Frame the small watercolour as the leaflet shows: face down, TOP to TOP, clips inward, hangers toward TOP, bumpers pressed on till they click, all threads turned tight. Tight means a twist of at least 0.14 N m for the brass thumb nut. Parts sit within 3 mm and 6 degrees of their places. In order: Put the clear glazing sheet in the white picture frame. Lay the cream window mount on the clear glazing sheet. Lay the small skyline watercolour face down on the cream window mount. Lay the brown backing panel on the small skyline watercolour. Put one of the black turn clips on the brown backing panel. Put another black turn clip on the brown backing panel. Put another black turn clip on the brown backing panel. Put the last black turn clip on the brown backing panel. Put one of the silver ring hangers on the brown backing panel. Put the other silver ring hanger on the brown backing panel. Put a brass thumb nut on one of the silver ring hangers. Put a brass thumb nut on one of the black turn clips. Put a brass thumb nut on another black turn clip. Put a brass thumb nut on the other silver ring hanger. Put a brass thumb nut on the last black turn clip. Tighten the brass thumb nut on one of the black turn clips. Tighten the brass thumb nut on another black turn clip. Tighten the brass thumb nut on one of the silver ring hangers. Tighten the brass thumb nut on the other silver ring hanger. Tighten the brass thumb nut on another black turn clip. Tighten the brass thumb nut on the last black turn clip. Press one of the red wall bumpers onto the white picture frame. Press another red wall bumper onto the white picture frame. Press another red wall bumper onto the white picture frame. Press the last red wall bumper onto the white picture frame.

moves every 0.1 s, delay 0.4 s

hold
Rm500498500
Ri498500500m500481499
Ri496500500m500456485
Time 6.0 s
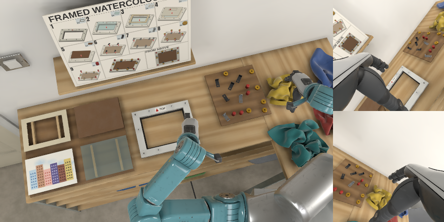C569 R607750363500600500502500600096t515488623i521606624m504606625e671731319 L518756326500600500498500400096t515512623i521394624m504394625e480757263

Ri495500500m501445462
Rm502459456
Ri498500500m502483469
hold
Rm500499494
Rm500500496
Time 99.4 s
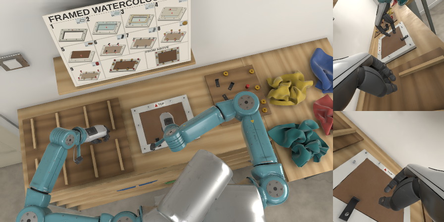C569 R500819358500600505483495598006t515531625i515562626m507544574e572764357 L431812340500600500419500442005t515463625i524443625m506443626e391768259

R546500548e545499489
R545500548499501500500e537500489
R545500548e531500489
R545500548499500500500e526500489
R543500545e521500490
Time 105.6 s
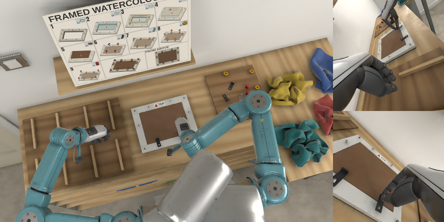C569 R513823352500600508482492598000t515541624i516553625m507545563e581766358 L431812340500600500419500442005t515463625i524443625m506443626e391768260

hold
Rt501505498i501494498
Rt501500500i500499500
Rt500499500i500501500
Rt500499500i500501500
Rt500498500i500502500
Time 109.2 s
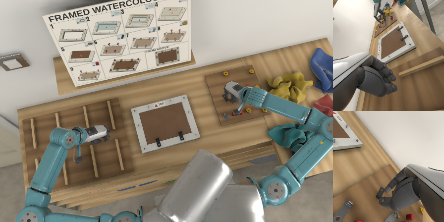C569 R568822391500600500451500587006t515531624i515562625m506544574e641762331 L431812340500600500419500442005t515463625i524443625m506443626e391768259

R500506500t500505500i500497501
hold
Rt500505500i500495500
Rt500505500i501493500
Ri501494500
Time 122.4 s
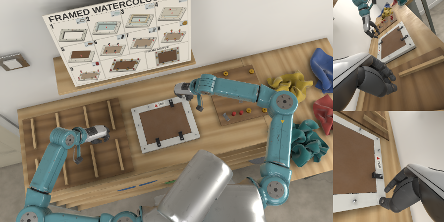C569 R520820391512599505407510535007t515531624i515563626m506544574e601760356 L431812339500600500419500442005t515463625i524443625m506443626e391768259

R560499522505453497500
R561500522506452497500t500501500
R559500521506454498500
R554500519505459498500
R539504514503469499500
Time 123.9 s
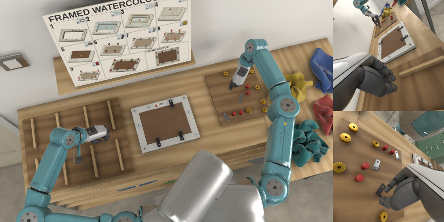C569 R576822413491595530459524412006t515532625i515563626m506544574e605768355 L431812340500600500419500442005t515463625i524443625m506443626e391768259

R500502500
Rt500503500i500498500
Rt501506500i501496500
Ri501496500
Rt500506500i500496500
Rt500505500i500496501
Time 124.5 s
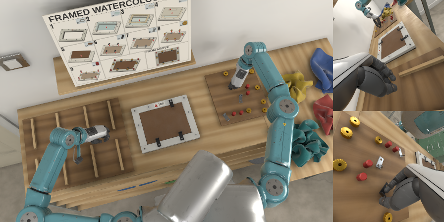C569 R576827413491595531459524412006t515532625i515562626m506544574e605770354 L431812339500600500419500442005t515463625i524443625m506443626e391768259

Rt500500499i500496500
Rt500503499i500496499
Rt501507498i501495498m500500499
Rt501512497i501492497m500500497
Rt501513496i502490496
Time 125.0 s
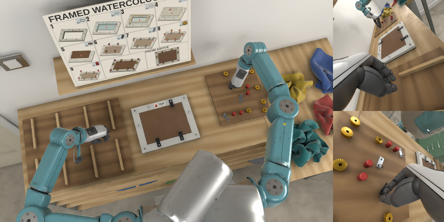C569 R576827413491595531459524412000t515538625i516556626m506544574e605770354 L431812339500600500419500442005t515463625i524443625m506443626e391768260

Rm500500497
R500501500m500500497
Rm500500497
Rm500500497
hold
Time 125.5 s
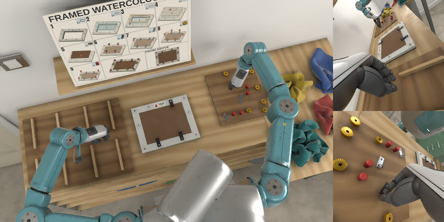C569 R576827413491595531459524412000t515540624i516554626m506544572e605770354 L431812339500600500419500442005t515463625i524443625m506443626e391768259

R500499500m500500497
R500496500
R500491500m500500497e502492500
R500488500
R500487500t502509497i501492497m500501498
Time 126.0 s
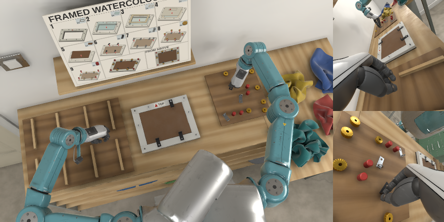C569 R576827413491595531459524412000t515540624i517554625m507544568e605770354 L431812339500600500419500442005t515463625i524443625m506443626e391768259

R500489500t502505498i501495498
R500493500t501504499i500496498m500500501
Rt501504499
Rm500499502
Rt502504499
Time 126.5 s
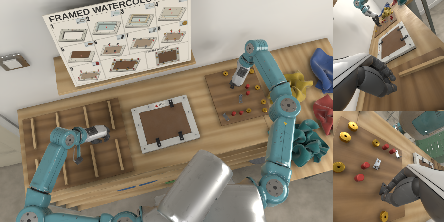C569 R576822413491595531459524412000t515541624i517554626m507545564e605767354 L431812340500600500419500442005t515463625i524443625m506443626e391768260

R498499500500501500500
R489496496499507500500
R477493491499515500500
R461495486498527501500
R449498481497538503500t501505499i501495499m500500501e517501494
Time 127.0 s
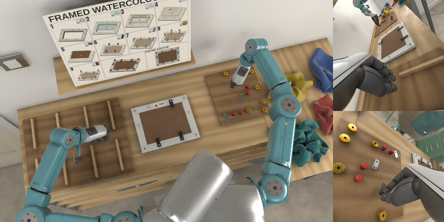C569 R576821413491595531458524412000t515541624i516555625m507544566e606766354 L431812340500600500419500442005t515463625i524443625m506443626e391768260

R441500478497544504500t501506498i501493498e515499494
R439499476498546505500t501507498i501492498m500501499
R441499477498545505500t501508497i501491497m500501498
R445499479499542505500t502509497i502490497m500501497
R448500481500540505500t502510496i502490496
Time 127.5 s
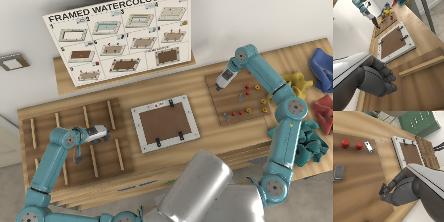C569 R558819406504596529424521439000t515541624i516555626m507544566e611767353 L431812340500600500419500442005t515463625i524443625m506443626e391768259

R450500482501538505500
R450500482501537505500m500500499e469500510
R448501481502539505500e458512511
R445501480502542504500e445513510
R441500479503545504500e429506506
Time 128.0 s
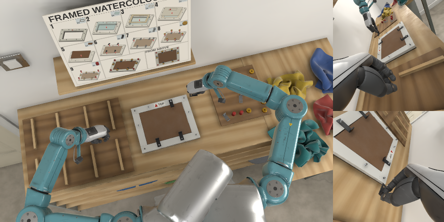C569 R529819395516597519402514510000t515541624i517554626m507545564e610764353 L431812340500600500419500442005t515463625i524443625m506443626e391768260

R439499478504547504500e416502499
R442500478505546503500e412502489
R448500480505541501500
R461502485504531500500
R475504489502521500500
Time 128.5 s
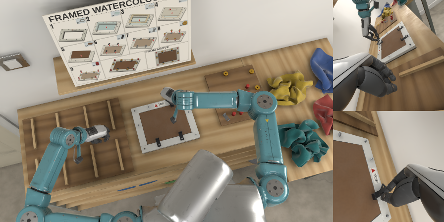C569 R501819384520598509434507575000t515541624i517554625m507545563e585767358 L431812340500600500419500442005t515463625i524443625m506443626e391768260

R488504495501511500500
R495502498
R499501500501500500500t501508497i501492497
Rt501505499i500495499
Rt501504499i500496499m500500501
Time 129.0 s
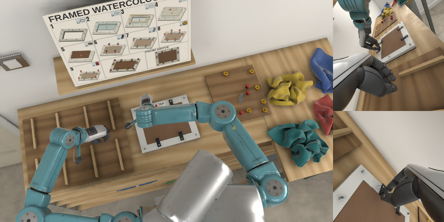C569 R480820376521598502486501599000t515541624i517554625m507545563e548768349 L431812339500600500419500442005t515463625i524443625m506443626e391768260

R501501498505496502500m500499502
R501502495511491504500m500499503
R501503496509491503500
R501503500504496502500
R501503502
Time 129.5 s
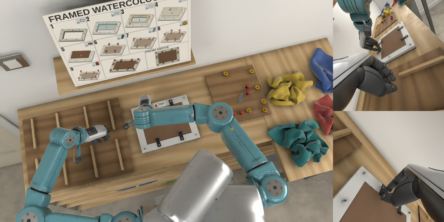C569 R479820376521598504487499599000t515541624i516555626m507545563e546769348 L431812340500600500419500442005t515463625i524443625m506443626e391768259

R501502502
R501502502e501506500
R501503502e501509500
R501504502e500508500
R500504501
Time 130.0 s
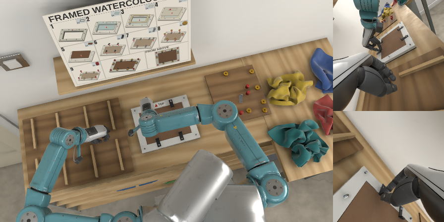C569 R480822375516598516478488597000t515540624i516555626m507544566e551770350 L431812340500600500419500442005t515463625i524443625m506443626e391768259

R500505499
R499505499
R499504499
hold
Rt502507498i501495498m500500501
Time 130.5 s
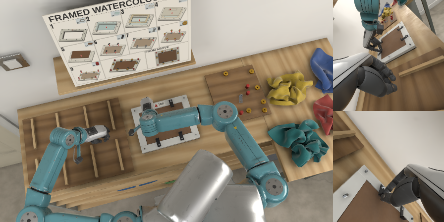C569 R480823376516598516478488597000t515540624i516554626m507544566e551773350 L431812339500600500419500442005t515463625i524443625m506443626e391768260

Rt502508498i501494498m499500500
Rt501507498m500500499
Rt500503499i500498499m500500499
Rt500499500i500501500
Rt500498500
Rt501498500i500502500
Rt501498500i500503500
Rt500496500i499505500m500500501
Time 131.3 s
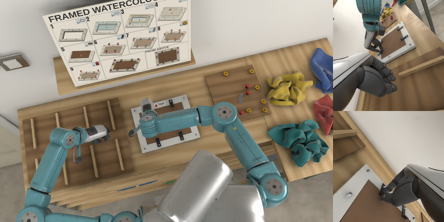C569 R480824376516598516478488597000t515540624i516554625m506544566e551774350 L431812339500600500419500442005t515463625i524443625m506443626e391768260

Rt500494500i499506500m500501503
Rm500501504
Rm500501504
Rm500500502
R500497500m500500502
R501494500t500499500m500500502
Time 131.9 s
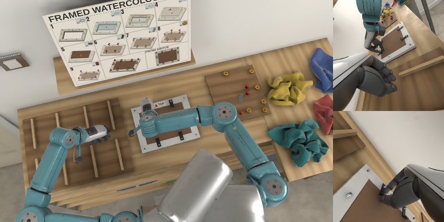C569 R480825376516598516478488597002t515535625i516559625m506544567e551774350 L431812340500600500419500442005t515463625i524443625m506443626e391768260

R507488500
R515484500499498500500m500500502
R531488501498496501500
R548495500497494502500m500499501e556497517
R559499500496493503500e569499515
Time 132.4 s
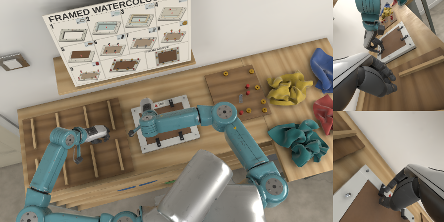C569 R480823376516598516478488597007t515532624i515562625m507545571e551773350 L431812340500600500419500442005t515463625i524443625m506443626e391768260

R564499500496492503500m500499501e576499509
R565500500495492503500e579500501
R565500499495492503500e580499492
R566500499495492502500e580498482
R566500500495491502500e579496472
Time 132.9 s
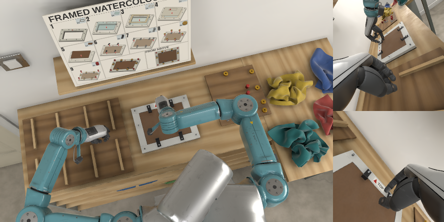C569 R499819376512598514470490595007t515531624i515562625m507544573e573771357 L431812340500600500419500442005t515463625i524443625m506443626e391768259

R565501500495491502500e575494464
R564501499495492502500e568493457
R559500499495493502500e558491454
R552499500496494502500
R537504500497495501500
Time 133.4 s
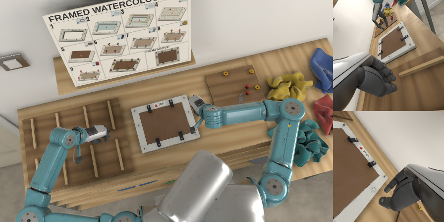C569 R533818375505600507456495590007t515531624i515562625m507544574e615770350 L431812340500600500419500442005t515463625i524443625m506443626e391768259

R522510501
R509509500499499500500
R503504500
hold
hold
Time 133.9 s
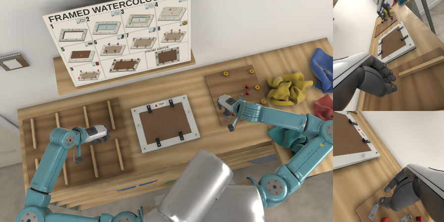C569 R559818374500600501446499584007t515531624i515562625m507544574e643767329 L431812339500600500419500442005t515463625i524443625m506443626e391768259

R500506500500501500500
R500512500500502500500
R500514499500502500500
R499511500t500503500i500497500
R500507500t500505500i500495500
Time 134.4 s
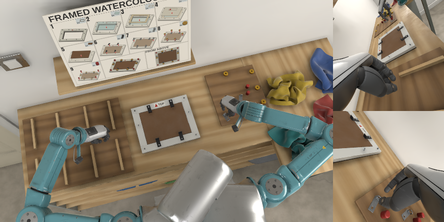C569 R563821374500600500445500583007t515531624i515562625m507544574e644767326 L431812339500600500419500442005t515463625i524443625m506443626e391768259

Rt500505500i501495500
Rt500505500i501495500
R500500500t500505500i501495500
Rt500505500i500495500
Rt500505500i500495500
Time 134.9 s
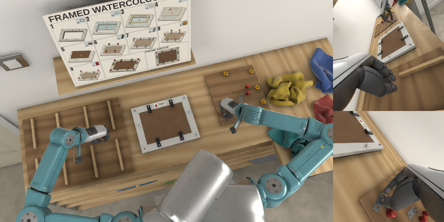C569 R563827374500600500446500584003t515533625i516560626m507544574e644769327 L431812340500600500419500442005t515463625i524443625m506443626e391768260

Rt500503499i500496499
R499497500t500506497i501493497m500500498
R497487500t501511496i502491496m500500497
R492477499500501500500t502512495i501494497m500500497
R477479498500503500500t502511496i501496497m500500497
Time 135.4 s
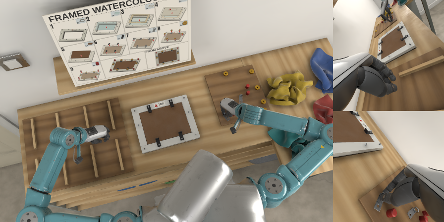C569 R563827374500600500446500584000t515540625i516554626m507544574e644769327 L431812340500600500419500442005t515463625i524443625m506443626e391768260

R460487497500505500500m500500497
R445495496500507500500i501495497m500500497e453503545
R437499496500508500500e441504547
R433500495500509500500t502509497i501493497m500500497e431505544
R432500495500509500500e426506536
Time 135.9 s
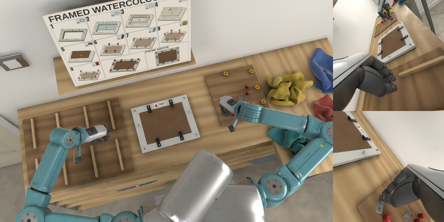C569 R559820374500600500448500586000t514539624i517550625m507544571e641768330 L431812339500600500419500442005t515463625i524443625m506443626e391768260

R432500495500509500500m500500497e424506526
R433499494501508500500e423503517
R433500493501508500500m500501497e424502509
R432500495500508500500e424501501
R432500495500509501500e426500492
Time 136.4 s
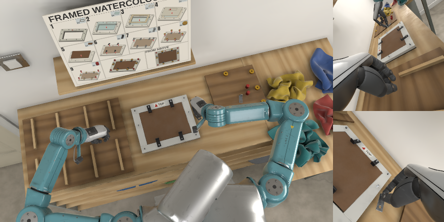C569 R526819372500600499461501592000t515541624i517552625m507544566e610771353 L431812340500600500419500442005t515463625i524443625m506443626e391768260

R434500494501509501500e428499485
R438500494501508500500
R445501496501506500500
R460503498501504501500
R476505498501503501500
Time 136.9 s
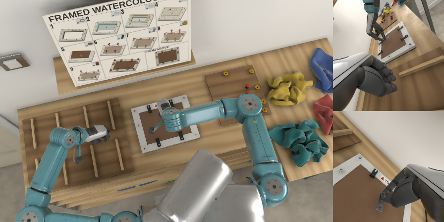C569 R491819369501600499477501597000t515541624i517552624m507545563e569772356 L431812340500600500419500442005t515463625i524443625m506443626e391768260

R490504500
R497502501
hold
hold
R498501497503500500500t503509497i501493498
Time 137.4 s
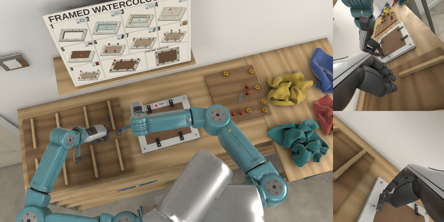C569 R466820367501600499488501599000t515541624i517552624m507545563e543772346 L431812339500600500419500442005t515463625i524443625m506443626e391768260

R497502495505500500500
R498503496504500499500
R500503499
R500503500
R501502501
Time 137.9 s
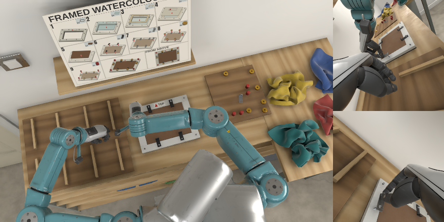C569 R465821367501600501488499599000t515541624i517552625m507545563e542772345 L431812340500600500419500442005t515463625i524443625m506443626e391768260

R501502501
R501503501
R500504501
R500505500
R500505499
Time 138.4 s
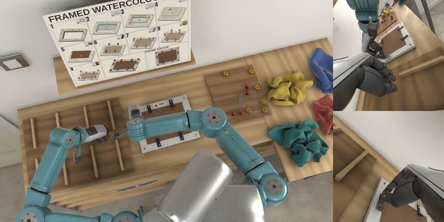C569 R465822366502600505488495599000t515541624i517552625m507545563e541773344 L431812340500600500419500442005t515463625i524443625m506443626e391768260

R499504499
R499503500
hold
hold
hold
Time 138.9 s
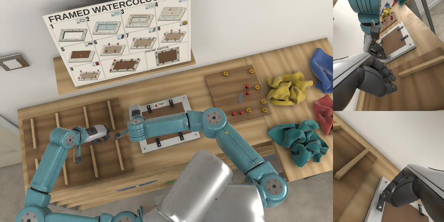C569 R465824366502600505488495599000t515541624i517552625m507545563e541774344 L431812340500600500419500442005t515463625i524443625m506443626e391768260

R501500500500503500500
R501500500500506500500t503506498i501494498
R501500500t501502499i500498499
Rt500499500i500501500
Rt500499500
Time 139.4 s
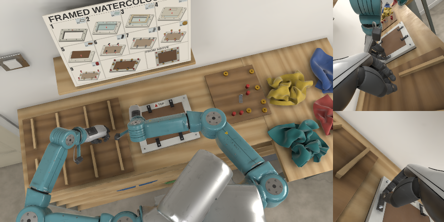C569 R465825366502600505488495599000t515541624i517552625m507545563e541774344 L431812340500600500419500442005t515463625i524443625m506443626e391768260

R500500500t500498500i500502500
Rt500498500i499503500
Rt500494500i499507500m500500502
Rt501493500i499508500
Rm500499507
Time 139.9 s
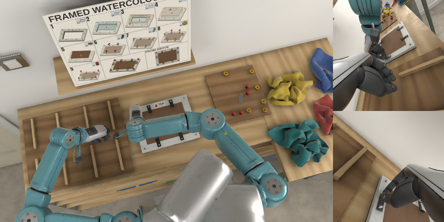C569 R465825366502600505493495600000t515539624i517553625m507545563e540775343 L431812340500600500419500442005t515463625i524443625m506443626e391768260

Rm500499504
R500499500m499499507
R500497500m499500505
R501493501t500500501m500500505e501493502
R508486503e508490507
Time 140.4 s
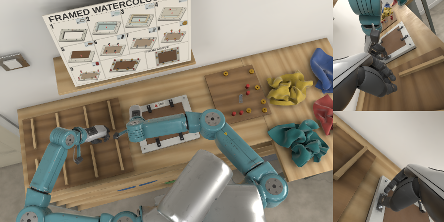C569 R465825366502600505493495600005t515532624i516561625m507544566e540775343 L431812340500600500419500442005t515463625i524443625m506443626e391768260

R519482505500501500500e518490513
R538488510e535495521
R554496515499502500500e551499525
R564500517e561502524
R567501517499502500500e565502519
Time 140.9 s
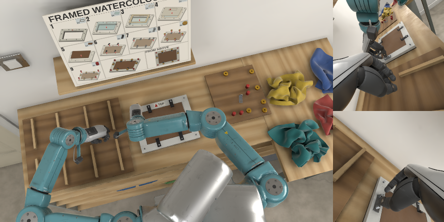C569 R466822367502600505493495600007t515531624i515563625m506543574e541772345 L431812339500600500419500442005t515463625i524443625m506443626e391768260

R568501518499503500500e566500514
R568500519498503500500e567499507
R569500519498503500500e568500500
R569500518e568498494
R568501518499502499500e566497488
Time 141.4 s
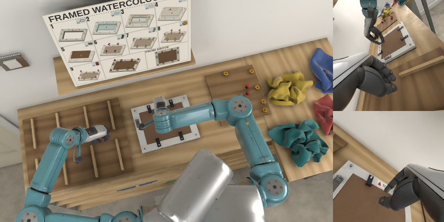C569 R494819374501600505496495600006t515532625i515562625m507544574e567772356 L431812340500600500419500442005t515463625i524443625m506443626e391768259

R568501519499502499500e564496482
R568500518499503500500e561496476
R568500518499503500500e558496471
R567500518499502500500e553495467
R567501518499502500500e547495465
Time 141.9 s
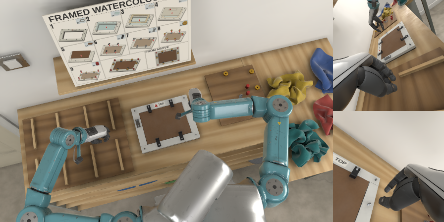C569 R530819383500600503500497600006t515532625i515562625m507544574e603771355 L431812339500600500419500442005t515463625i524443625m506443626e391768259

R563501517499502500500e540495466
R555501515499502500500
R538505510
R522509506500501500500
R509508503
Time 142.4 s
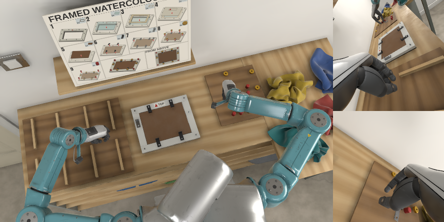C569 R566819393500600501504499600006t515532625i515562625m507544574e633768339 L431812339500600500419500442005t515463625i524443625m506443626e391768259

R503503501
hold
hold
R499506499
R498512499499500500500
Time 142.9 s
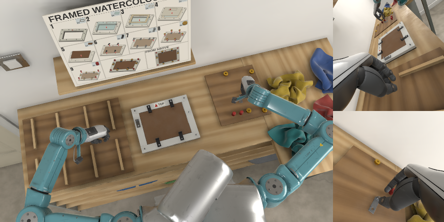C569 R584821397500600500506500600006t515532625i515562625m507544574e642768330 L431812339500600500419500442005t515463625i524443625m506443626e391768259

R499513499
R500510500t500503500i500499501
R500506500t500506500i500496501
Ri501495500
Rt500505500i501493500
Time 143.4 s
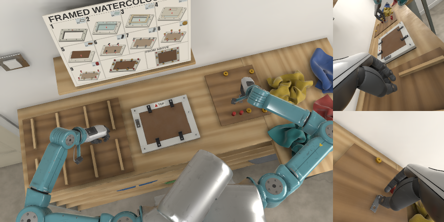C569 R584824397500600500507500600006t515532625i515562625m507544574e642769330 L431812339500600500419500442005t515463625i524443625m506443626e391768260

R500500500t500505500i501493500
Rt500505500i501494500
Rt500503499i501495498
Rt500507497i501492497m500500499
R499498500t501511496i501490496m500500497
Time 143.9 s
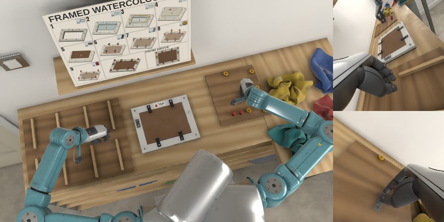C569 R584827397500600499507501600000t515537625i516558626m507544574e642770330 L431812340500600500419500442005t515463625i524443625m506443626e391768260

R498488499t501512496i501490496
R493478498m500500497
R480479495500498500500t501510496m500500497
R466486492500497500500m500500497
R452494489500496500500e476498525
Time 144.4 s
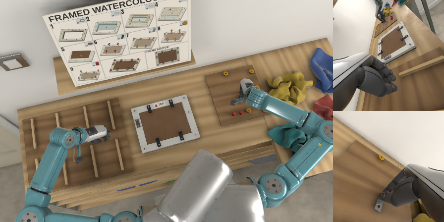C569 R584827397500600499507501600000t515541624i517553625m507544573e642770330 L431812340500600500419500442005t515463625i524443625m506443626e391768260

R443498487500495500500m500500497
R438500486500495500500
R438500485500495500500t502510497m500500497
R438500485500494500500e454503527
R439500486500494500500m500500497e451501524
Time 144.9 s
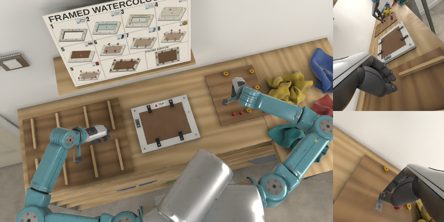C569 R570819394500600500503500600000t515541624i517552625m507544568e636768336 L431812340500600500419500442005t515463625i524443625m506443626e391768260

R444500487500495500500e453502519
R451501488500496500500e457502514
R465503492500497501500m500501499
R479505495500498501500
R491504498
